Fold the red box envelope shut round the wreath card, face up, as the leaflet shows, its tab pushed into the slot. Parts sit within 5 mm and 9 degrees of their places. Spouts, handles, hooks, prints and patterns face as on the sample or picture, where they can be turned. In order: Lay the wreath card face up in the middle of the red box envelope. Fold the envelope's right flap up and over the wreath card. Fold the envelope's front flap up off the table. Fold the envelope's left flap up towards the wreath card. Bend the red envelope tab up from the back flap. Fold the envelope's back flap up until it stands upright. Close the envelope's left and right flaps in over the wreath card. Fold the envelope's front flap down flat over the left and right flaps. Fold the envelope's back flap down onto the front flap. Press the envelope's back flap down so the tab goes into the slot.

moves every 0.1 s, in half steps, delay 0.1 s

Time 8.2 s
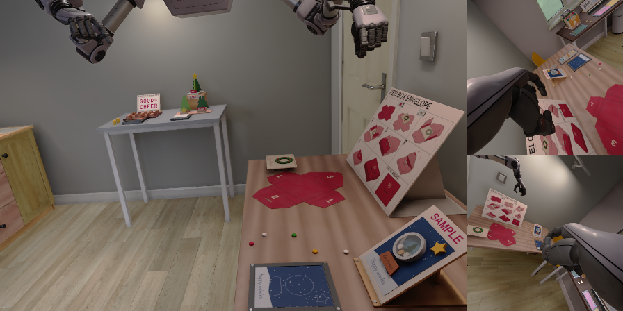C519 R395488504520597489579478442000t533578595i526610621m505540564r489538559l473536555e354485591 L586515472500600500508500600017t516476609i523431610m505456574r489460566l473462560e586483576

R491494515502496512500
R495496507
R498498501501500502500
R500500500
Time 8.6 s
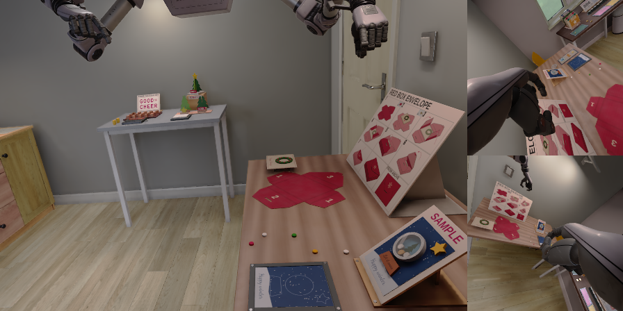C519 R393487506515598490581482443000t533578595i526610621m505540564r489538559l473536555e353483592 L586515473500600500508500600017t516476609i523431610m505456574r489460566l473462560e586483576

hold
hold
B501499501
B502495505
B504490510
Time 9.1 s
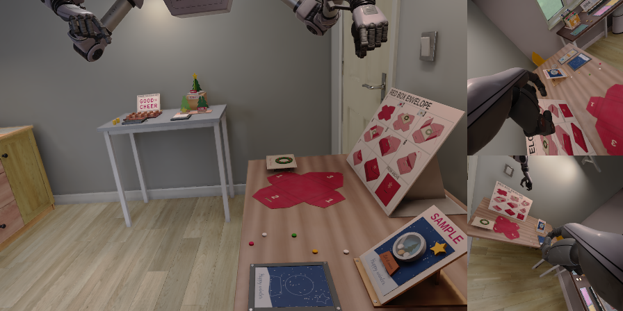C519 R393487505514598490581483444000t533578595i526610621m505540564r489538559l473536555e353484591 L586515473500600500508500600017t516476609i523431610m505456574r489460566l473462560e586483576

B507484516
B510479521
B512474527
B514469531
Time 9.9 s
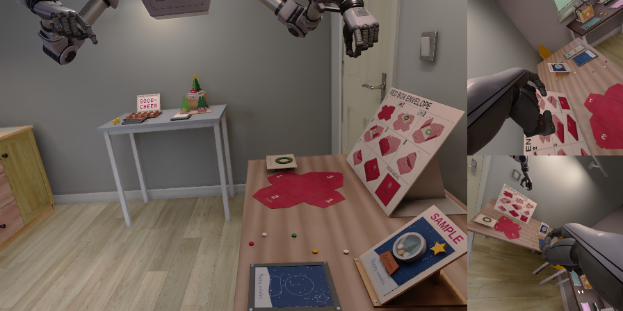C519 R389487484516599493589483458000t533578595i526610621m505540564r489538559l473536555e337484565 L585515484500600500491500600017t516476609i523431610m505456574r489460566l473462560e569483585

B525448553
B528444558
B529442560
B530441562
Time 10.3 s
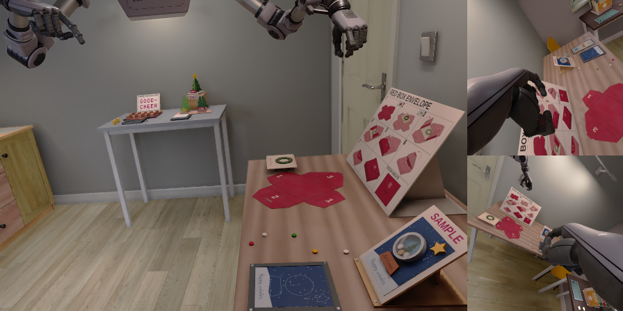C519 R388487460517599496595483475000t533578595i526610621m505540564r489538559l473536555e321484526 L580515495500600500473500596017t516476609i523431610m505456574r489460566l473462560e544483593

B532437566
B533436567
B533435568
B534435569
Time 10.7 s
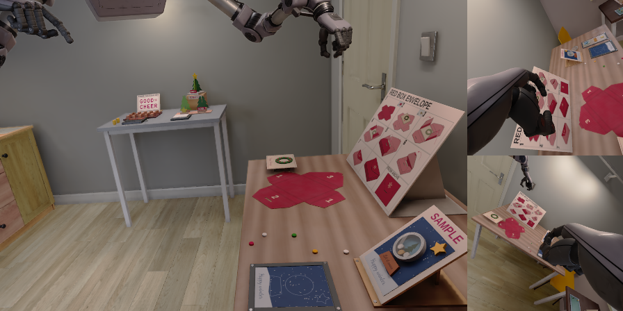C519 R391487437517599499598483491000t533578595i526610621m505540564r489538559l473536555e314484496 L575515505500600500457500590017t516476609i523431610m505456574r489460566l473462560e526483595

B535433571
B535432570
B534433569
B534434568
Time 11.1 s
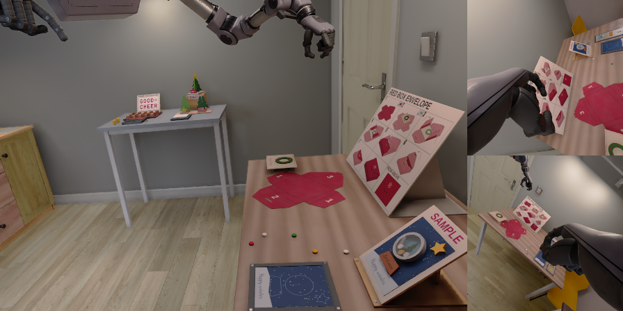C519 R401487411517599503598483512000t533578595i526610621m505540564r489538559l473536555e313484453 L566515516500600500439500579017t516476609i523431610m505456574r489460566l473462560e499483594

B533436568
B532437567
B531439564
B530441561
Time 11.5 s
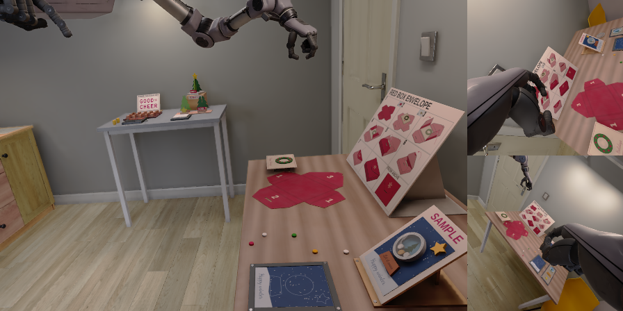C519 R416487386516599506593483534000t533578595i526610621m505540564r489538559l473536555e323484402 L554515525500600500423500564017t516476609i523431610m505456574r489460566l473462560e469483585

B528444558
B526447555
B524451551
B523453549
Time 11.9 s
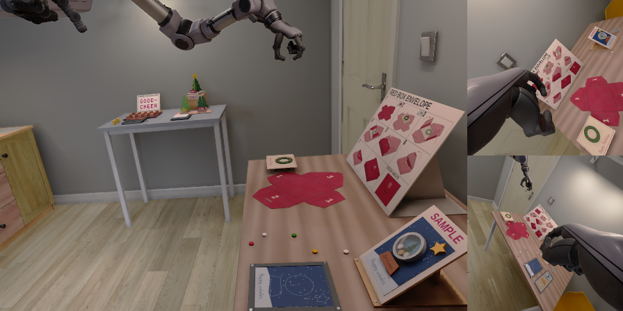C519 R430487372515599509587483547000t533578595i526610621m505540564r489538559l473536555e333484378 L546515530500600500414500552017t516476609i523431610m505456574r489460566l473462560e455483577

B520458543
B518463538
B516467534
B514471530
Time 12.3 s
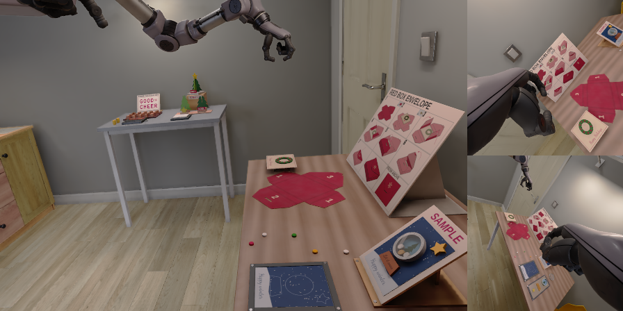C519 R443487361514599510580483557000t533578595i526610621m505540564r489538559l473536555e347484354 L538515532500600500409500541017t516476609i523431610m505456574r489460566l473462560e441483567

R498500501 B511476525
B508481519
B506487513
B504492508
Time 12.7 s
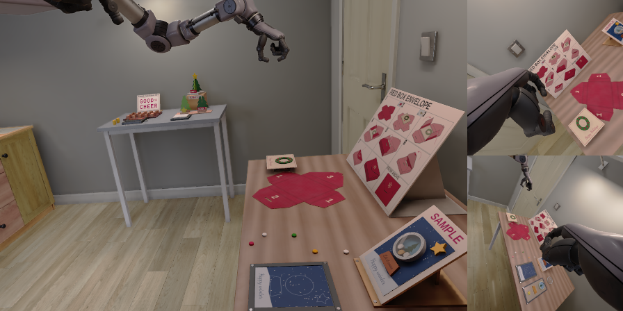C519 R450487356513599511576483563000t533578595i526610621m505540564r489538559l473536555e356484341 L533515533500600500406500534017t516476609i523431610m505456574r489460566l473462560e433483561

hold
hold
hold
hold
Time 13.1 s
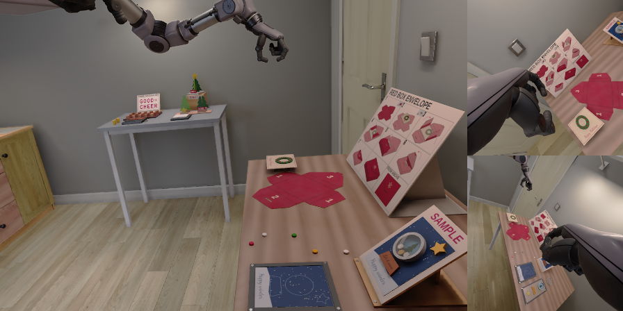C519 R451487356513598511575483563000t533578595i526610621m505540564r489538559l473536555e358484339 L533515533500600500406500534017t516476609i523431610m505456574r489460566l473462560e432483560

hold
R500502500 L500502500
R500508500e500508500 L500508500e500508500
R500518500e500518500 L500518500e500518500
R500526500e502526499 L500526500e500526500
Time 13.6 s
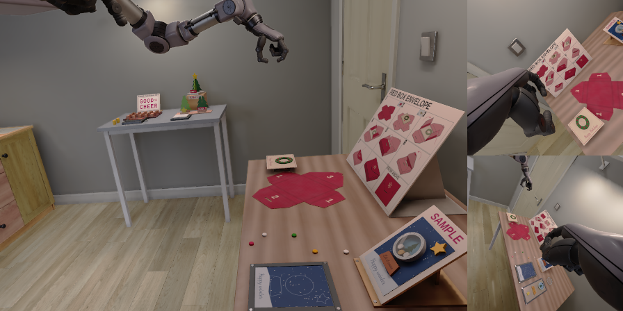C519 R451489356513598511575483563000t533578595i526610621m505540564r489538559l473536555e358484339 L533516533500600500406500534017t516476609i523431610m505456574r489460566l473462560e432483560

R500532500e502534499 L500532500e500532500
R500540500e500540500 L500540500e500540500
R500546500e498544501 L500546500e499544498
R500552500e498548504 L500552500e497546497
